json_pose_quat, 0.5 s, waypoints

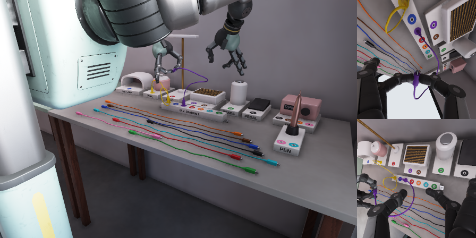R 617 -156 1034, 36 42 -84, 26 -90 -34, 39, tips 0 -29 145, 23 103 129, 0 28 147, -23 102 129. L 576 33 983, 0 -55 -83, 82 -48 32, 8, tips 0 13 129, 23 -82 143, 0 -12 130, -23 -90 139. Base. Camera -255 -529 1180, 77 50 -39, 54 -84 -1
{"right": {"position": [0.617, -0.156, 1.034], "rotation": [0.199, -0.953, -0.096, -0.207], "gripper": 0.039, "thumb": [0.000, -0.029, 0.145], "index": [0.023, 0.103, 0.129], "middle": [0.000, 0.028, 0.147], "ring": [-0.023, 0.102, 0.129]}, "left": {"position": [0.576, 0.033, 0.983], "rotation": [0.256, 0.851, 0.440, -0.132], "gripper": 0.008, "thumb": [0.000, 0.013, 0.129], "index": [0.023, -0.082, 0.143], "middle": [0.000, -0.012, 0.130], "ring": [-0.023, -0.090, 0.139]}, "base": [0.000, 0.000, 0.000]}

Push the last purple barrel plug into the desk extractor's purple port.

{"right": {"position": [0.631, -0.128, 1.023], "rotation": [0.191, -0.951, -0.109, -0.219], "middle": [0.000, 0.027, 0.147], "ring": [-0.023, 0.102, 0.130]}, "left": {"position": [0.641, -0.066, 0.981], "rotation": [0.420, 0.798, 0.385, -0.196], "gripper": 0.000, "thumb": [0.000, 0.011, 0.127], "index": [0.023, -0.083, 0.143], "middle": [0.000, -0.008, 0.128], "ring": [-0.023, -0.092, 0.139]}}
